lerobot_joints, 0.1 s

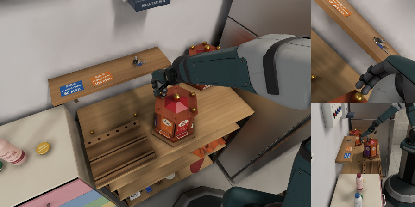R joints 51 13 117 12 0, 401 -399 193, 0 -1 -100, 63 -78 1, 26, tips 15 26 124, 24 67 125, 7 67 125. Torso joints 576. Base. Camera 317 54 730, 13 -58 -80, -98 -20 -1
{"j1.pos": 51.1, "j2.pos": 13.4, "j3.pos": 116.9, "j4.pos": 12.3, "j5.pos": -0.2, "grip.pos": 27, "thumb_x.pos": 14.8, "thumb_y.pos": 26.0, "thumb_z.pos": 123.9, "index_x.pos": 23.7, "index_y.pos": 67.3, "index_z.pos": 125.1, "middle_x.pos": 6.6, "middle_y.pos": 67.2, "middle_z.pos": 125.2, "t1.pos": 576.2, "forward.pos": 0.0, "left.pos": 0.0, "turn_left.pos": 0.0}

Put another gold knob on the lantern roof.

{"j1.pos": 51.1, "j2.pos": 12.1, "j3.pos": 116.2, "j4.pos": 14.3, "j5.pos": -0.1, "grip.pos": 28, "thumb_x.pos": 14.9, "thumb_y.pos": 26.1, "thumb_z.pos": 123.9, "index_x.pos": 24.4, "index_y.pos": 68.0, "index_z.pos": 125.2, "middle_x.pos": 6.6, "middle_y.pos": 67.3, "middle_z.pos": 125.2, "t1.pos": 576.2, "forward.pos": 0.1, "left.pos": 0.0, "turn_left.pos": 0.0}
